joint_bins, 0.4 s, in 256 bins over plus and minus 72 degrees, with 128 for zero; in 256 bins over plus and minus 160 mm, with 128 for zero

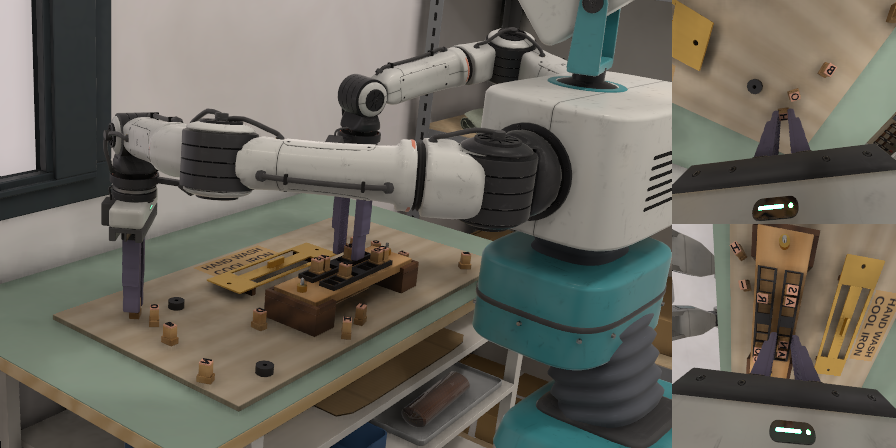R joints 102 11 -104 90 102 -78 -18, 440 1 86, 0 0 -100, 100 8 0, 27. L joints 90 40 -100 63 94 -81 -115, 581 334 35, 0 0 -100, -67 74 0, 15. Torso joints 358. Base. Camera -451 1110 615, 61 -73 -32, -75 -66 8

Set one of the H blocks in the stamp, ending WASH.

131 130 131 128 131 124 125 54 133 130 130 135 129 122 137 16 128 128 128 128
